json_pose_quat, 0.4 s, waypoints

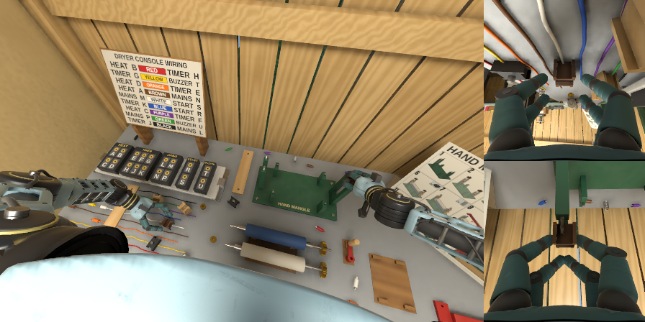R 517 -307 1038, 77 0 -64, -1 100 0, 26, tips 19 -21 131, 19 22 130, -19 5 131, -19 -5 131. L 241 386 847, -13 -66 -74, 98 -19 0, 47, tips 19 32 131, 19 -32 131, -19 -32 131, -19 32 131. Base. Camera 120 17 1616, 53 13 -84, 24 -97 0
{"right": {"position": [0.517, -0.307, 1.038], "rotation": [0.425, -0.003, 0.905, 0.001], "gripper": 0.026, "thumb": [0.019, -0.021, 0.131], "index": [0.019, 0.022, 0.130], "middle": [-0.019, 0.005, 0.131], "ring": [-0.019, -0.005, 0.131]}, "left": {"position": [0.241, 0.386, 0.847], "rotation": [0.229, 0.719, 0.595, -0.277], "gripper": 0.047, "thumb": [0.019, 0.032, 0.131], "index": [0.019, -0.032, 0.131], "middle": [-0.019, -0.032, 0.131], "ring": [-0.019, 0.032, 0.131]}, "base": [0.000, 0.000, 0.000]}

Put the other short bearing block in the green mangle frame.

{"right": {"gripper": 0.012, "thumb": [0.019, -0.011, 0.128], "index": [0.019, 0.005, 0.124], "middle": [-0.019, -0.012, 0.122], "ring": [-0.019, 0.011, 0.122]}, "left": {"position": [0.239, 0.380, 0.840], "rotation": [0.228, 0.719, 0.596, -0.276], "gripper": 0.046, "thumb": [0.019, 0.029, 0.131], "index": [0.019, -0.029, 0.131], "middle": [-0.019, -0.029, 0.131], "ring": [-0.019, 0.030, 0.131]}}
